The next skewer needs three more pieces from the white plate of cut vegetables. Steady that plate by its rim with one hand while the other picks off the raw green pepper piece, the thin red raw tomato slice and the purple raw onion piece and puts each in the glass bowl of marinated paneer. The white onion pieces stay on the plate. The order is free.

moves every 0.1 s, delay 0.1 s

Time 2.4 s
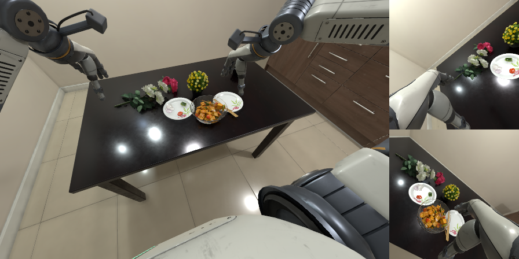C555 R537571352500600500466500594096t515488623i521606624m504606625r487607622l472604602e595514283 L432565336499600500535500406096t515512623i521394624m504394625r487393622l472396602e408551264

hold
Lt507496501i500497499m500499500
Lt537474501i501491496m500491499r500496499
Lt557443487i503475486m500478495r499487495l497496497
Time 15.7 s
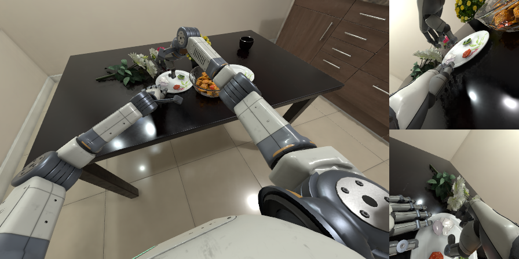C554 R465585390487599511425483564025t516519607i516575608m506544575r490540566l478539560e528554317 L460607358496596526516527405031t555396574i527355595m504347602r483355597l460378585e419573271

R498504499 Li500502503
R495509497t500499500 Li500502502
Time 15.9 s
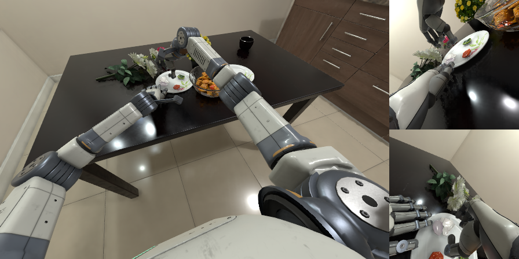C554 R465585390487599511425483564025t516519607i516575608m506544575r490540566l478539560e528555317 L460607358496596527516527405031t555396574i527355595m504347602r483355597l460378585e419573271

R492514495 Li500503503
R491518495 Li499506506
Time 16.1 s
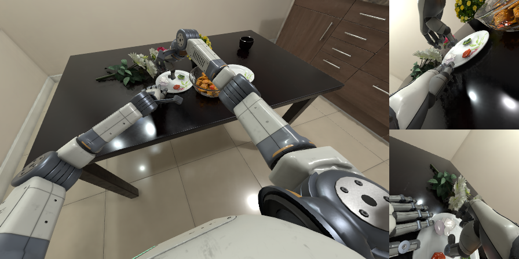C554 R464588389487599511425483564026t516519607i516575608m506544575r490540566l478539560e528557316 L460607358496596527516527405031t555396574i527355595m504347602r483355597l460378585e419573271

R492520496 Li499507507
R495520497 Li500503502
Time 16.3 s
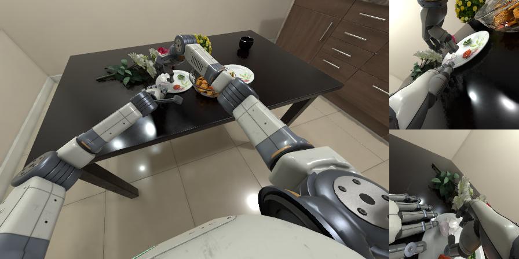C554 R462592388487599511425483564026t516518607i516576608m506544575r490540566l478539560e527559316 L460606358496596527516527405030t555396574i526357598m504347602r483355597l460378585e419573271

R497517498 Li501501500
R499513499 L501503500498500500500i501500498
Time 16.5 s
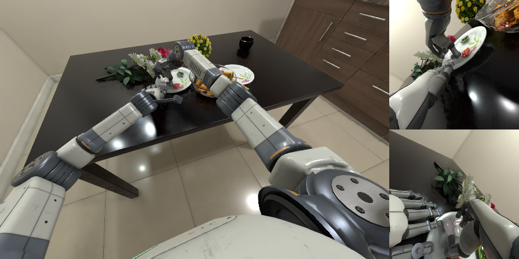C554 R461596387487599511425483564026t516518607i516576608m506544575r490540566l478539560e527561315 L460606358496596527516527405029t555396574i526359600m504347602r483355597l460378585e419573271

R500508500 Li501501498
Li500501499
